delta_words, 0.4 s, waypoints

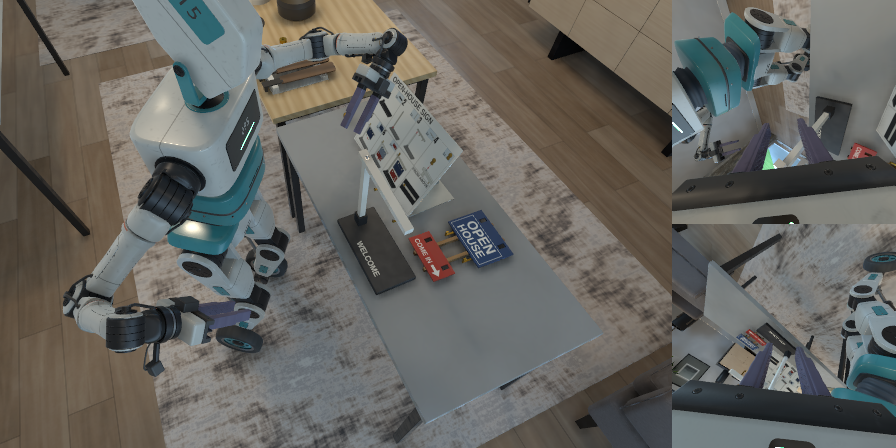R -228 897 364, 56 71 43, -79 31 52, 42. L 45 869 933, -45 69 -56, 66 68 32, 50. Base. Camera 1190, 0 83 56, 100 0 0

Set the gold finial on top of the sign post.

R right 1 tipaway 0 L away 1 tipaway 0 B500500589
